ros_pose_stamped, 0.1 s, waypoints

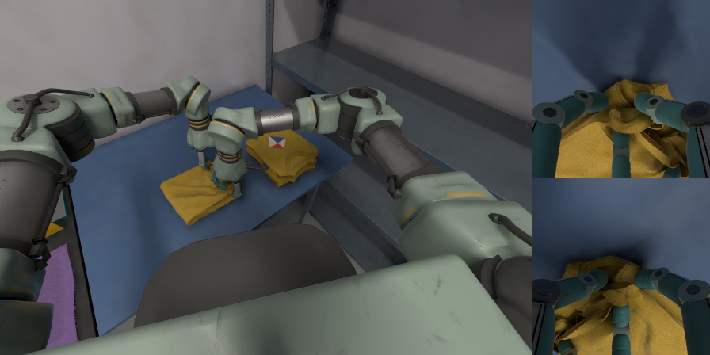R 443 27 29, 0 12 -99, -70 71 8, 31, tips 0 -24 147, 20 11 146, -20 12 146. L 565 93 28, -9 7 -99, 25 -96 -9, 30, tips 0 23 147, 20 -12 147, -20 -11 147. Base. Head -12 54. Camera 98 -14 551, 57 -12 -82, -20 -98 0
right_pose: {position: {x: 0.4433, y: 0.0266, z: 0.0287}, orientation: {x: -0.379, y: 0.924, z: 0.055, w: 0.022}}
right_gripper: {position: 0.0312}
right_thumb: {thumb_x: 0.0000, thumb_y: -0.0241, thumb_z: 0.1465}
right_index: {index_x: 0.0200, index_y: 0.0114, index_z: 0.1464}
right_middle: {middle_x: -0.0205, middle_y: 0.0118, middle_z: 0.1460}
left_pose: {position: {x: 0.5649, y: 0.0927, z: 0.0282}, orientation: {x: -0.990, y: -0.127, z: 0.041, w: 0.038}}
left_gripper: {position: 0.0300}
left_thumb: {thumb_x: 0.0000, thumb_y: 0.0233, thumb_z: 0.1465}
left_index: {index_x: 0.0200, index_y: -0.0115, index_z: 0.1467}
left_middle: {middle_x: -0.0196, middle_y: -0.0114, middle_z: 0.1466}
base: {forward: 0.0000, left: 0.0000, turn_left: 0.000}
head: {pan: -0.202, tilt: 0.950}

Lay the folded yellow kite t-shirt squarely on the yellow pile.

right_pose: {position: {x: 0.4442, y: 0.0238, z: 0.0323}, orientation: {x: -0.387, y: 0.921, z: 0.046, w: 0.020}}
right_gripper: {position: 0.0363}
right_thumb: {thumb_x: 0.0000, thumb_y: -0.0248, thumb_z: 0.1464}
right_index: {index_x: 0.0228, index_y: 0.0127, index_z: 0.1466}
right_middle: {middle_x: -0.0216, middle_y: 0.0122, middle_z: 0.1459}
left_pose: {position: {x: 0.5662, y: 0.0897, z: 0.0323}, orientation: {x: -0.992, y: -0.114, z: 0.039, w: 0.034}}
left_gripper: {position: 0.0368}
left_thumb: {thumb_x: 0.0000, thumb_y: 0.0255, thumb_z: 0.1464}
left_index: {index_x: 0.0230, index_y: -0.0136, index_z: 0.1468}
left_middle: {middle_x: -0.0225, middle_y: -0.0134, middle_z: 0.1467}
head: {pan: -0.204, tilt: 0.950}
